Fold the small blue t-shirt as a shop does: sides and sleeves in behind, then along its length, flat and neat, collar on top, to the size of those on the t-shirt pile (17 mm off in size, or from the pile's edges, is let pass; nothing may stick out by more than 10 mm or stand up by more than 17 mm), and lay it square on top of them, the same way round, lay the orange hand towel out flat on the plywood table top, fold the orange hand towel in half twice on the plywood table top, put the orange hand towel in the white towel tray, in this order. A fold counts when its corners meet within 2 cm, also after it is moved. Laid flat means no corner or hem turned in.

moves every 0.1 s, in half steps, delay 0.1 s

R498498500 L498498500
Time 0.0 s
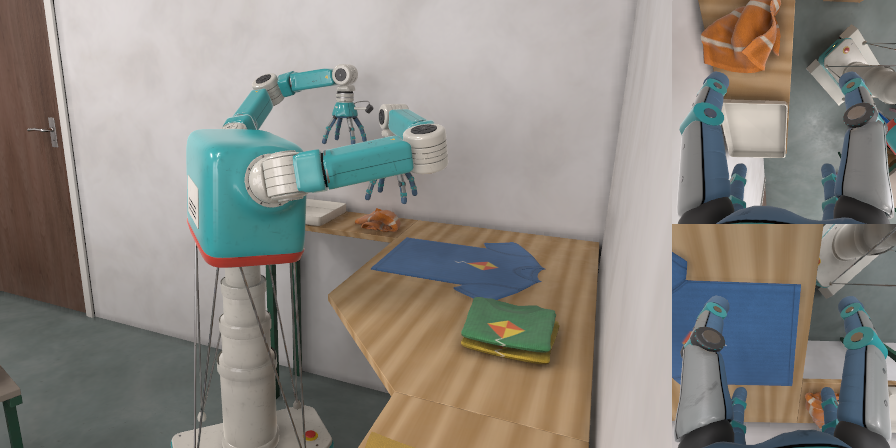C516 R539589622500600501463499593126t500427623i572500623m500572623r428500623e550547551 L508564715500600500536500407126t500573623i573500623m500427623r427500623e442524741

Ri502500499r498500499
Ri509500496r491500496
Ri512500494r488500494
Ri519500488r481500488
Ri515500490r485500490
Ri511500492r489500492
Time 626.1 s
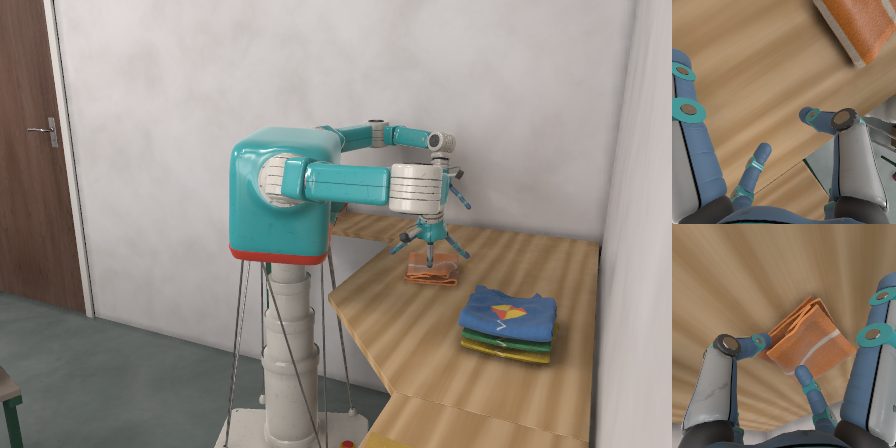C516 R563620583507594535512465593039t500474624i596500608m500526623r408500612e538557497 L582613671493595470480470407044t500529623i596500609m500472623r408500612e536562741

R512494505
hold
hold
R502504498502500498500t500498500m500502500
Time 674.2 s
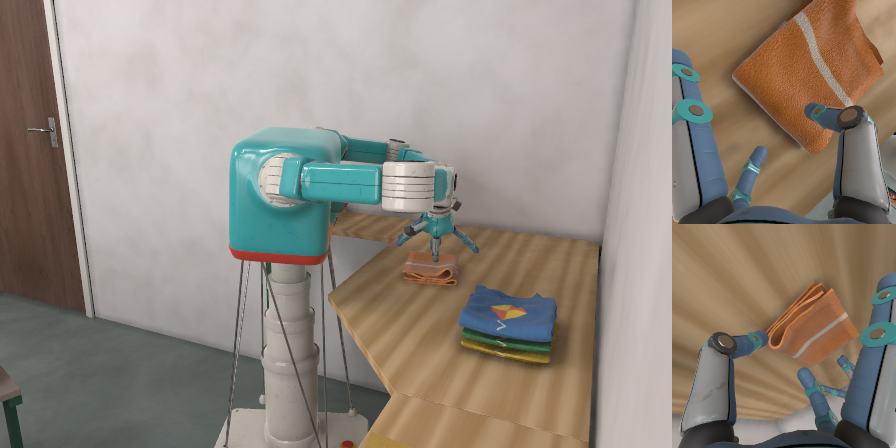C516 R564615578508591540523460589046t500470623i596500609m500530623r404500609e533555491 L572629631491591459481458411057t500535623i596500609m500465623r404500609e551577721

L498498500
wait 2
L498498500
L498498498
hold
L498498500
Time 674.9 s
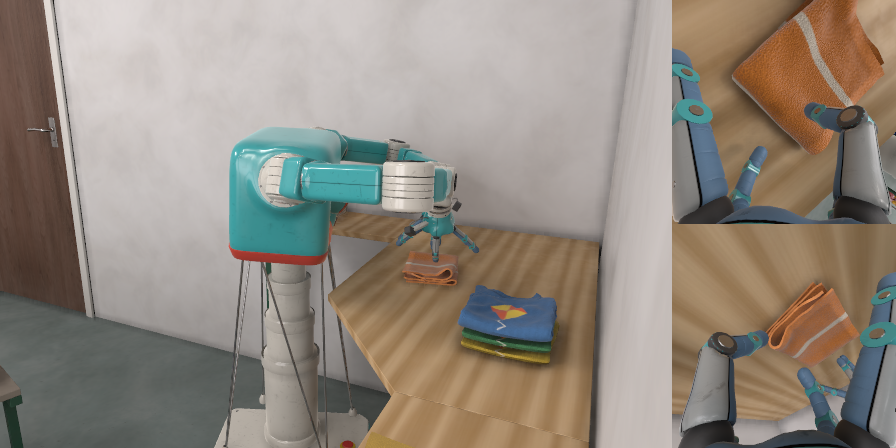C516 R564615578508591540523460589046t500470623i596500609m500530623r404500609e533555491 L572629631491591459481458411058t500535623i596500609m500465623r404500609e552577721

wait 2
L500502504
L500506506
L500510508
L500514508
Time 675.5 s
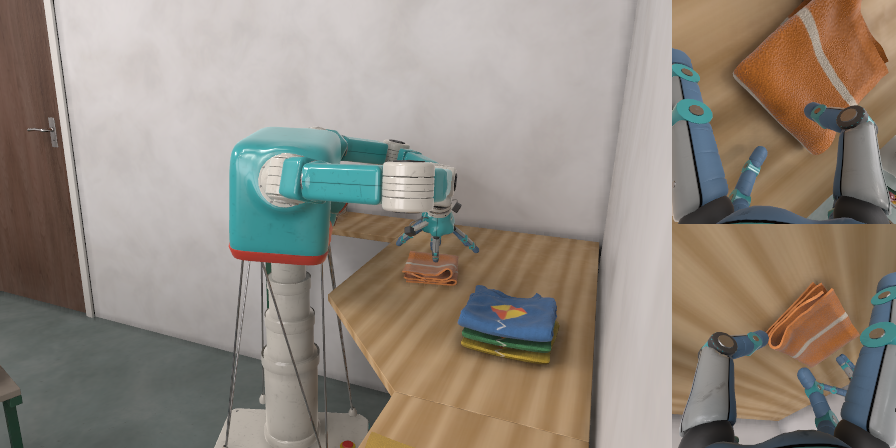C516 R564615578508591540523460589046t500470623i596500609m500530623r404500609e533555491 L572631632491591459481458411058t500535623i596500609m500465623r404500609e551577722

L500516504
L500516500
L498514498
L496512496
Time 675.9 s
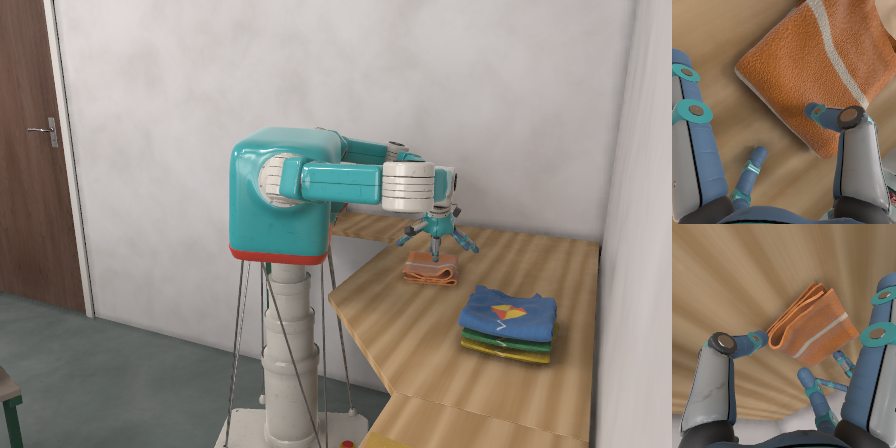C516 R564615578508591540523460589046t500470623i596500609m500530623r404500609e533555491 L572635632491591459481458411058t500535623i596500609m500465623r404500609e551579722

L496506494
L496500492e504496494
L497498490
L497498486
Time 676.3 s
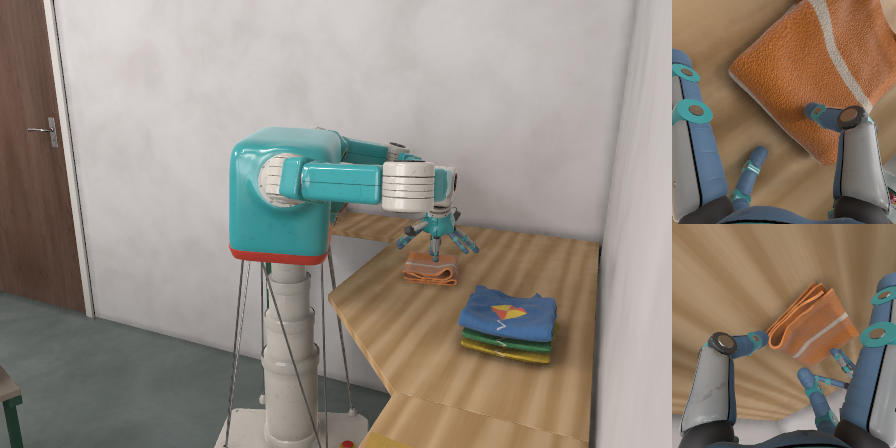C516 R564615578508591540523460589046t500470623i596500609m500530623r404500609e533555491 L572636631491591459481458411057t500535623i596500609m500465623r404500609e551580721

L495498484
L493498480
L493498478
L493498476m500499500
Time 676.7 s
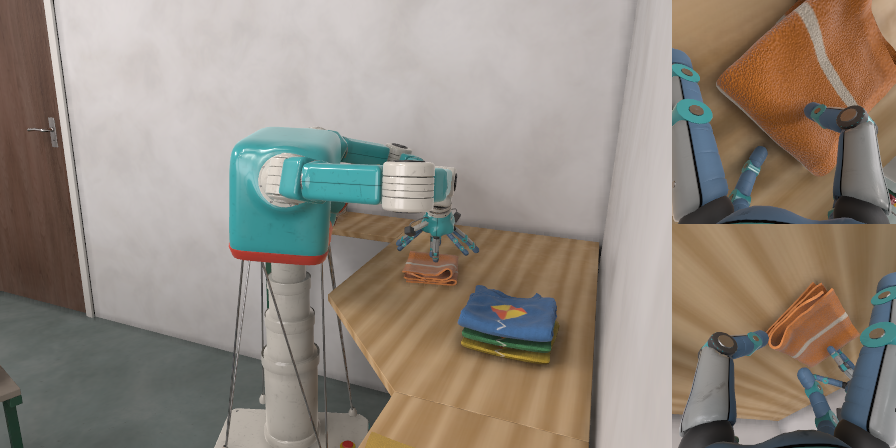C516 R564615578508591540523460589046t500470623i596500609m500530623r404500609e533555491 L571636627491591459481458411057t500535623i596500609m500465623r404500609e553580718

L495498478
L497498484
L496498492
Lm500499500
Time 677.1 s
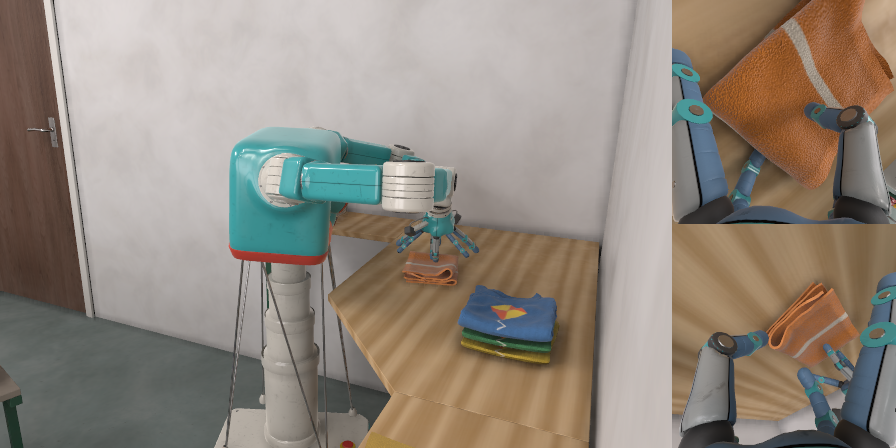C516 R564615578508591540523460589046t500470623i596500609m500530623r404500609e533555491 L570636623491591459481458411058t500535623i596500609m500464623r404500609e554581714

hold
hold
L498496500494500500500t500501500m500498500
L498496498490500501500t500502500m500497500
L496494496486500503500m500497500
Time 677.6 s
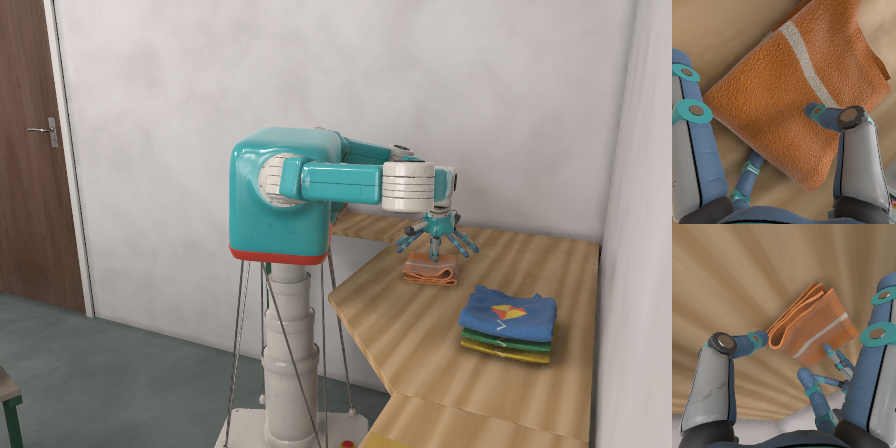C516 R564615579508591540523460589046t500470623i596500609m500530623r404500609e533555491 L570636623491589456482455413059t500536623i596500609m500464623r404500609e553582715

L496494492484500503500t500502500m500496500
L497494488484500503500t500502500
L495494484484500503500t500502500m500495501
L495494480488500503500t500502500
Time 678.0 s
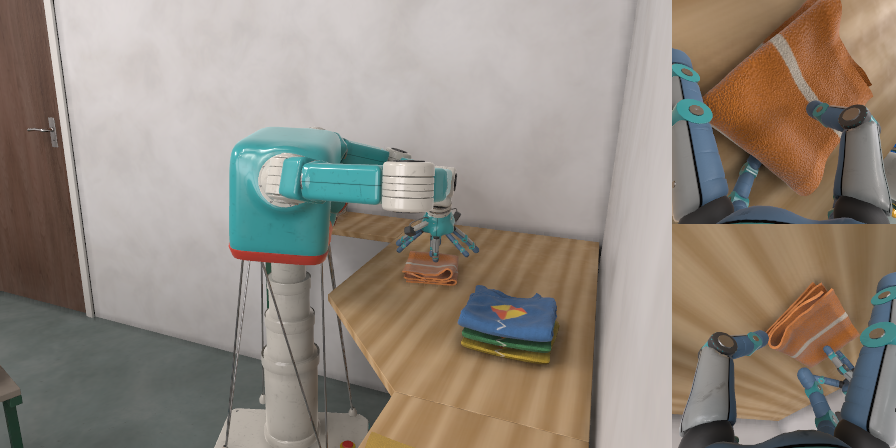C516 R564615578508591540523460589046t500470623i596500609m500530623r404500609e533555491 L570635620489583446483445418064t500538623i596500609m500461623r404500609e552585717

L493496478492500502500
L493498476
L493498478498500500500
L493500478
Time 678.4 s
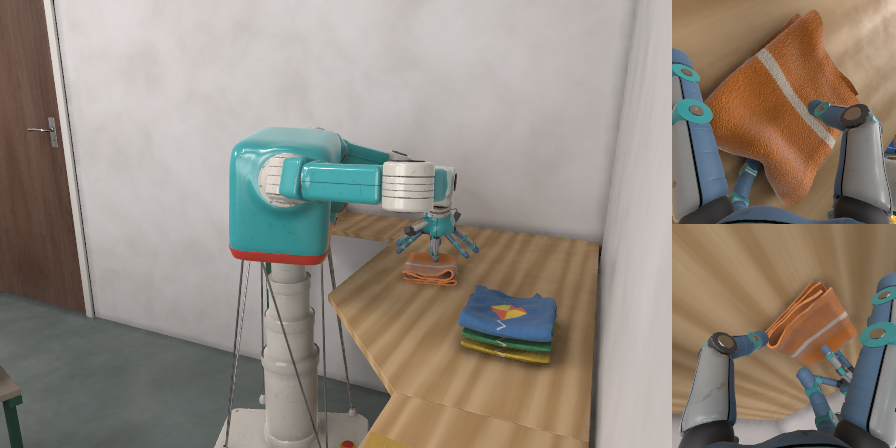C516 R564615578508591540523460589046t500470623i596500609m500530623r404500609e533555491 L569634615488581443483442420067t500540623i596500609m500459623r404500609e552586715

L493500476
L495500480m500499500
L495500484
Lm500499501
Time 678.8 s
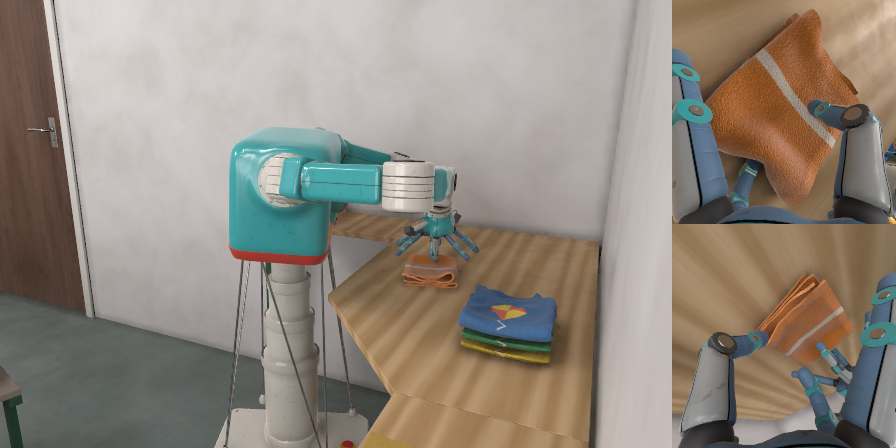C516 R564615578508591540523460589046t500470623i596500609m500530623r404500609e533555491 L568634612488581443483442420067t500540623i596500609m500459623r404500609e554587712

hold
Lm500499501
hold
L498498500498500500500m500500501
L500492504490500501500t500496499m500506499r501500501
L501488510482500505500t500491498i498500502m500514497r503500503
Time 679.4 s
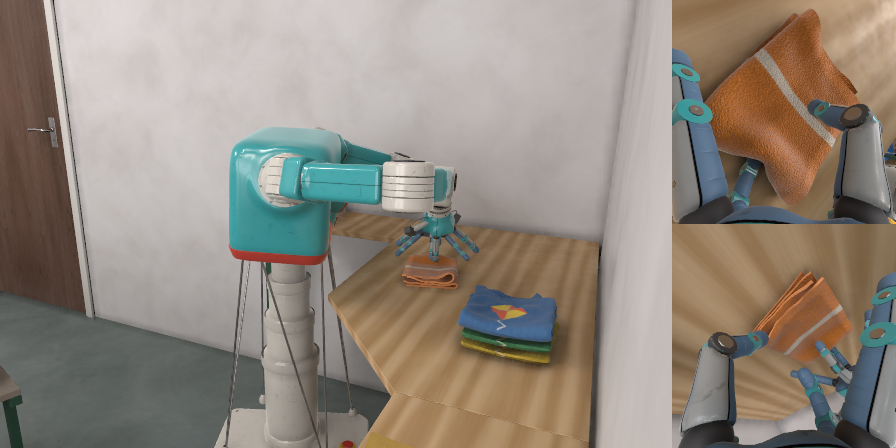C516 R564615578508591540523460589046t500470623i596500609m500530623r404500609e533555491 L568634611488580441483439422066t500539623i596500609m500460624r404500609e553588713

L501484514478500505500t500484496i495500504m500524493r505500504
L501482514476500505500t500483496i493500505m500523493r506500505
L501482512476500505500t500503502i502500498m500494502r498500498
L501484512478500505500t500507504m500489505
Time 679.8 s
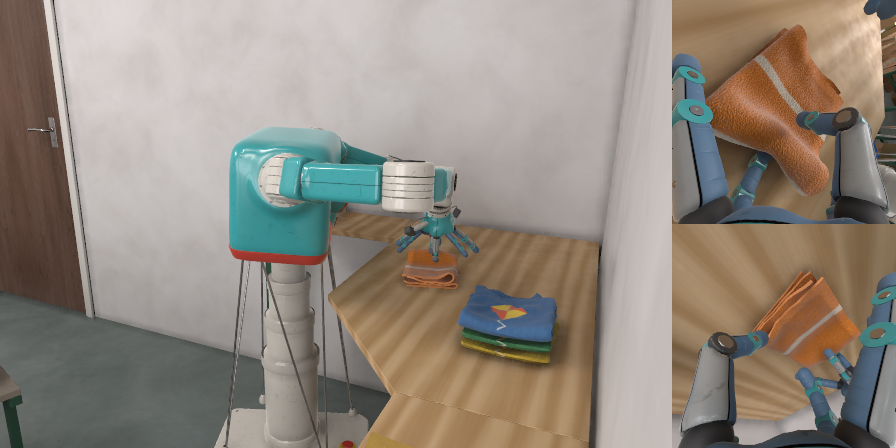C516 R564615578508591540523460589046t500470623i596500609m500530623r404500609e533555491 L568631613485569429486428432028t500523619i590500613m500482618r409500613e549591718

L500490508r495500496
L500498504t500502501m500497501
L500502502t500496499i500500501m500506499r500500499
L500502504t500496500i501500500m500504500r500500499
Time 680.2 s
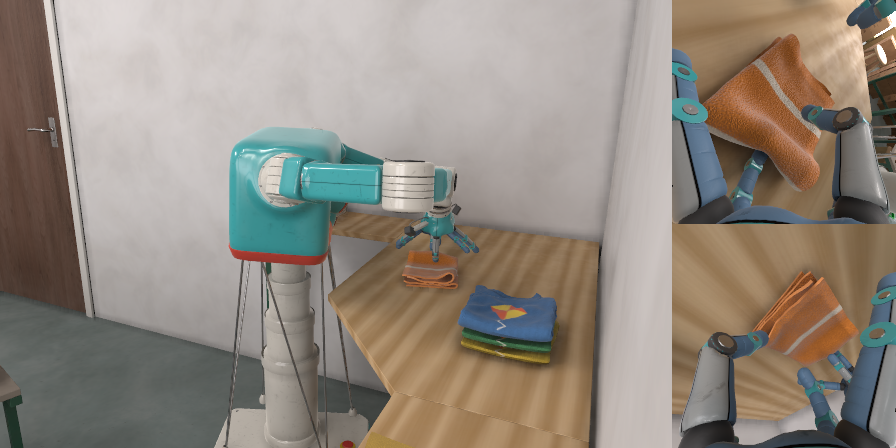C516 R564615578508591540523460589046t500470623i596500609m500530623r404500609e533555491 L569630615484563424487423438048t500531623i596500608m500470623r404500609e546594721

L498502504t500495498i499500501m500507498r501500500
L498502504t500487495i498500502m500518493r502500502
Lt500498499i500500499m500503499r499500500
Lt500494498i499500501m500509497r500500501
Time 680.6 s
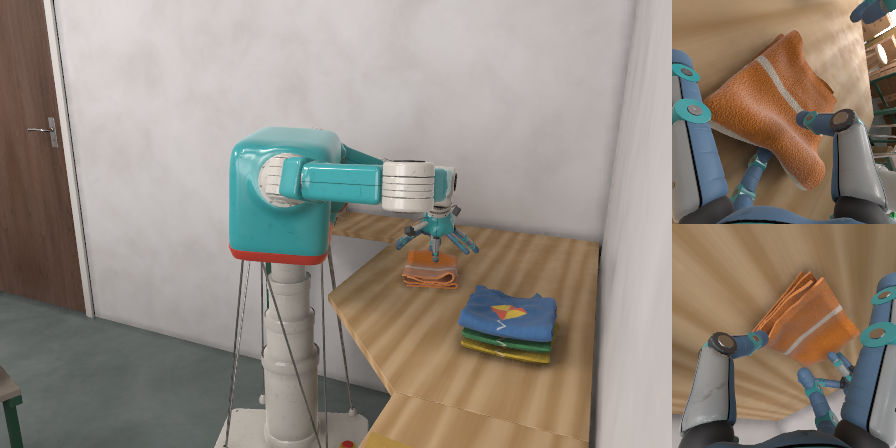C516 R564615578508591540523460589046t500470623i596500609m500530623r404500609e533555491 L568631615484563424487423438027t500522620i595500609m500481620r405500609e546594722

Lt500505503i501500499m500491504r499500499
Li503500497
Li502500498
Lt500502501i502500498r498500498
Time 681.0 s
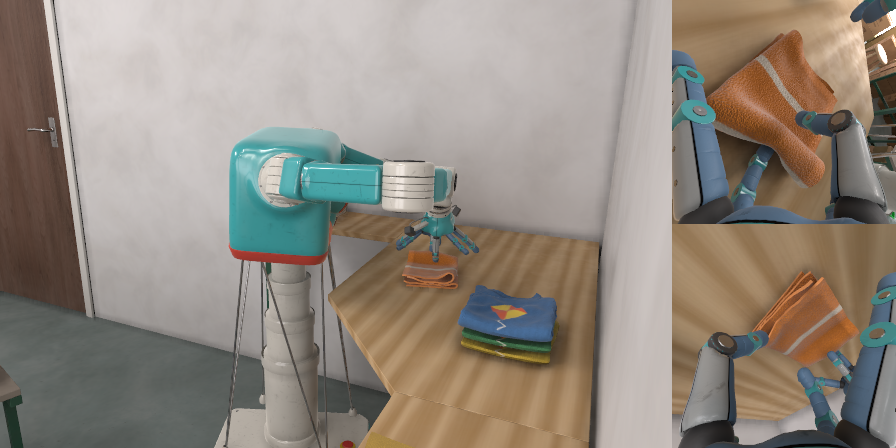C516 R564615578508591540523460589046t500470623i596500609m500530623r404500609e533555491 L568631616484563424487423438037t500525623i594500610m500475623r407500611e546594722

Li503500497r498500498
Lt500499500i502500498m500502500r497500497
L500498502t500497499m500505498
L500500502504500498500t500499500m500501500
L500502502506500498500t500498499m500503499
L498502502t500491497i501500499m500514495r498500498
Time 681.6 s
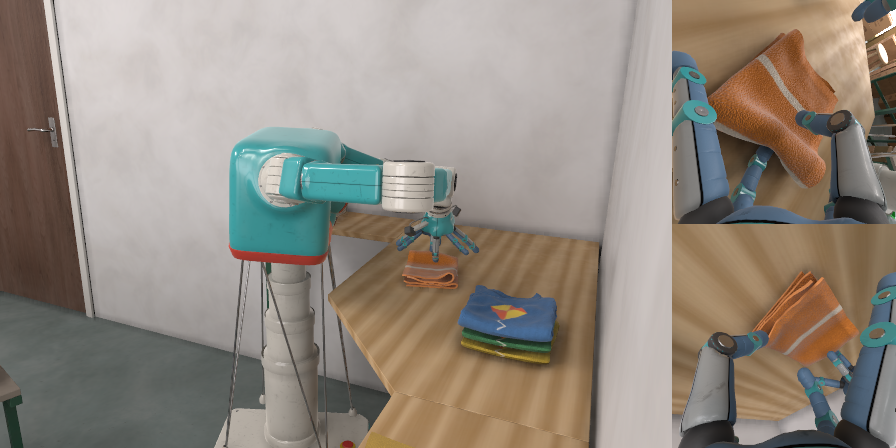C516 R564615579508591540523460589046t500470623i596500609m500530623r404500609e533555491 L569631616484564425487423437034t500524623i594500611m500477622r408500612e546594722

L498502504t500496501i503500497m500504501r496500496
L500502506i503500497m500502501
L500502504t500499502m500500503
L500502504t500499500m500501500
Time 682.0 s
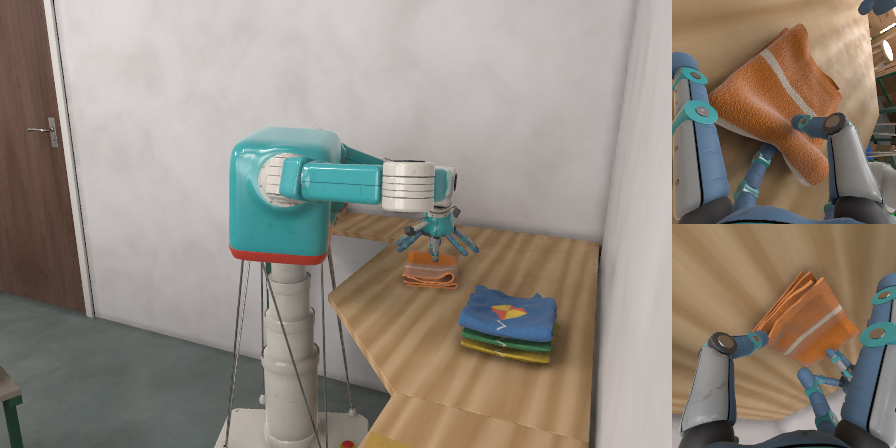C516 R564615578508591540523460589046t500470623i596500609m500530623r404500609e533555491 L569632617484566426486425436024t500520623i593500611m500482622r408500612e546594722

Lt500491496i502500498m500513494r497500498
L498500502t500495500i503500497m500504500r496500496
L498500502m500502501
Lt500499502m500500503
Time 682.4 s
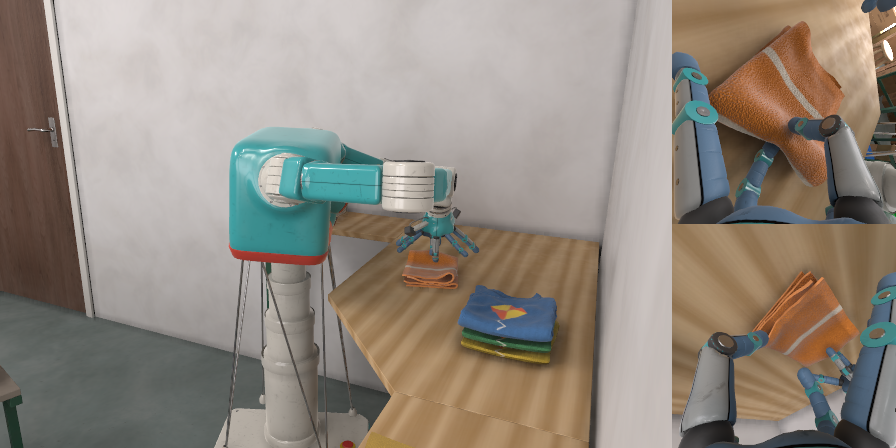C516 R564615578508591540523460589046t500470623i596500609m500530623r404500609e533555491 L569633617484566426486425436013t500514622i593500612m500488622r406500610e545594722

Lt500496500m500503501
Lt500490495i502500498m500513493r501500501
Lt500480488i500500499m500527482r503500502
Lt500474481i497500502m500535470r505500504
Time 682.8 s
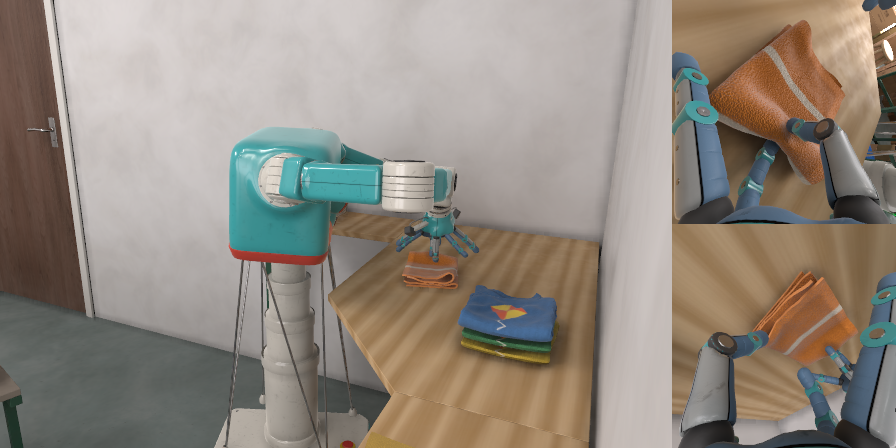C516 R564615578508591540523460589046t500470623i596500609m500530623r404500609e533555491 L569633617484566426486425436009t500512623i593500612m500489623r404500608e545594722

Li496500503r505500504
Li497500502r505500504
Li498500501r505500504
Lr506500504
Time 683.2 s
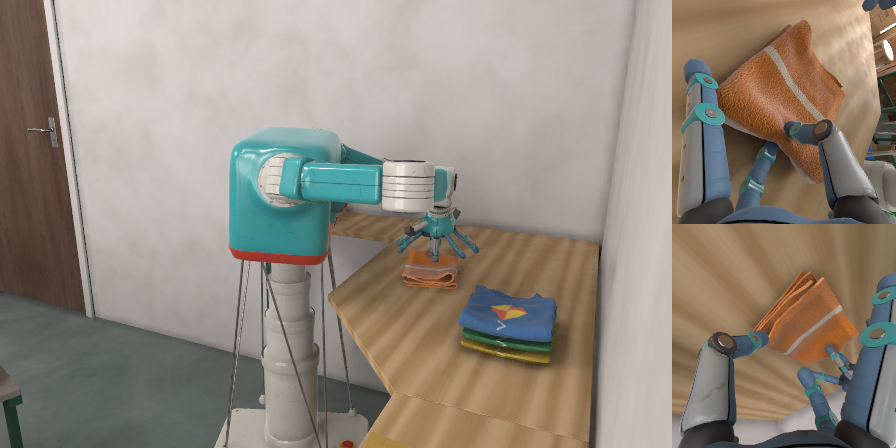C516 R564615578508591540523460589046t500470623i596500609m500530623r404500609e533555491 L569633617484566426486424436005t500509622i585500618m500491622r410500613e545594722

Li501500499r506500504
Lr506500503
Li503500498r506500503
Lr505500503
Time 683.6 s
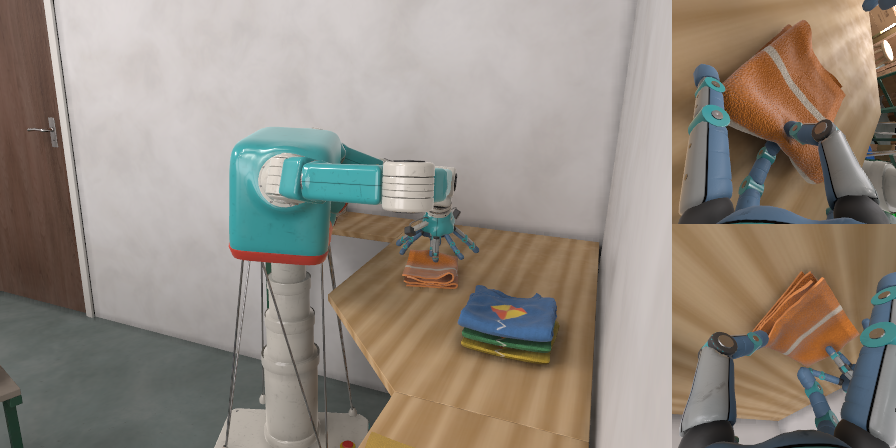C516 R564615578508591540523460589046t500470623i596500609m500530623r404500609e533555491 L569633617484566426486424436005t500509622i581500620m500491622r416500617e545594722

hold
Lr503500502
L498496502504498498500r504500502
L496494504508494498500r504500502
